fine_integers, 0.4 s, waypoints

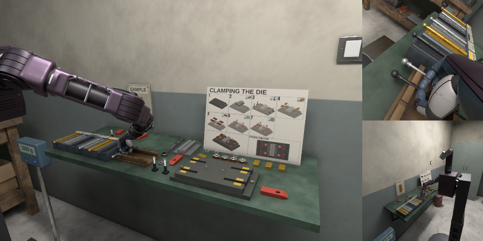R 421 -194 22, -19 1 -98, 8 100 0, 0, tips 15 32 90, 16 44 91, 5 36 58, -8 35 52, -18 33 47. Base. Camera -344 -832 469, 87 40 -29, 40 -92 -5
42144,-19387,2218,-1180,-29474,-58,0,1471,3157,9009,1629,4434,9146,535,3649,5817,-799,3458,5168,-1786,3328,4691,0,0,0

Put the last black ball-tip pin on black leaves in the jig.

42143,-19348,3043,-1178,-29475,-60,0,1437,3238,8962,1661,4190,9028,528,3639,5880,-804,3492,5156,-1764,3322,4701,4,-18,-2
